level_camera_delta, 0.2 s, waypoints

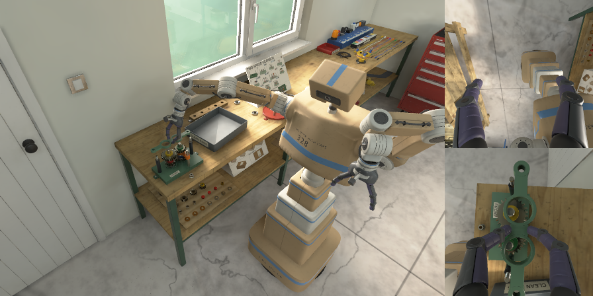R -272 969 1164, -30 91 -29, -68 0 73, 26, tips 0 -21 146, 0 21 146. L 467 784 638, 0 100 0, -68 0 73, 126, tips 0 75 146, 0 -74 147. Base. Camera 1151, 0 66 75, 100 0 0

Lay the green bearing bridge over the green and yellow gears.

R512505488500500500485t500519493i500472488 L501500499500500500500 B500500500
